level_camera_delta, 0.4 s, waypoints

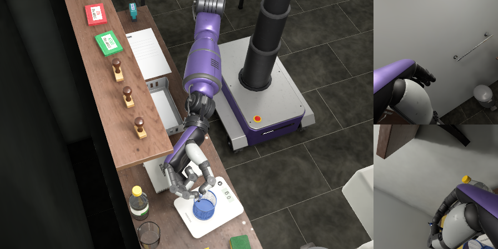R 87 1254 523, 45 5 -89, -88 20 -43, 0, tips 28 68 195, 32 96 199, 11 79 109, -18 75 98, -39 74 89. L 760 839 886, 0 100 0, -36 0 93, 168, tips 26 19 216, 37 -182 218, 7 -183 219, -22 -184 213, -49 -181 180. Camera 1506, 3 85 53, 100 -3 0

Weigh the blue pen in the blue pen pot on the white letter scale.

R510523531486507502500t500508497i503486491m500500500r499500500l501500500 L501500500
